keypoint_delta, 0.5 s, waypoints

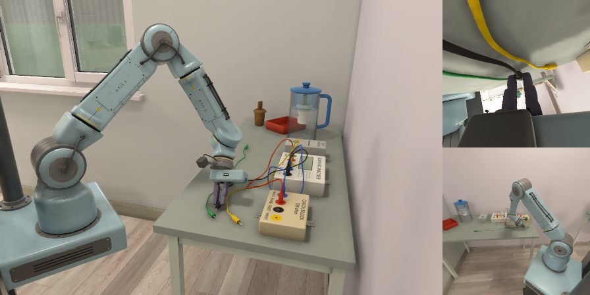R -9 465 819, -12 76 -64, 92 -16 -37, 11. Base. Camera 1268, 0 35 94, 100 0 0

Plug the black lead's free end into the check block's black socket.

R496427477537529536514528538 B500500500
